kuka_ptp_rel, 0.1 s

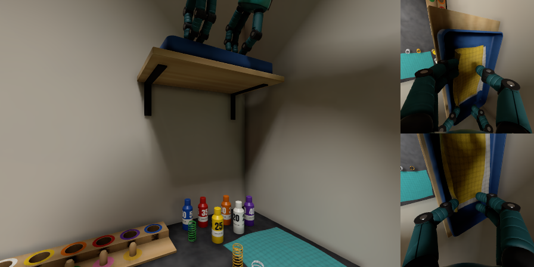R joints 126 46 -51 57 83 -94 13, 660 -100 502, 49 26 -83, 73 39 56, 31, tips 0 -25 145, 12 23 146, -12 23 147. L joints 148 29 -87 53 -88 102 78, 593 19 503, 49 26 -83, 73 39 56, 31, tips 0 25 146, 12 -23 147, -12 -23 147. Torso joints 431. Base. Head 0 0. Camera 193 0 279, 100 0 0, 0 -100 0

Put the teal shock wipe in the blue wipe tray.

R: PTP_REL {A1 0.11, A2 -0.06, A3 0.00, A4 -0.22, A5 -0.01, A6 -0.05, A7 -0.11}
R: GRIP(31.1)
L: PTP_REL {A1 0.03, A2 -0.06, A3 0.00, A4 -0.17, A5 0.00, A6 0.03, A7 -0.11}
L: GRIP(30.1)
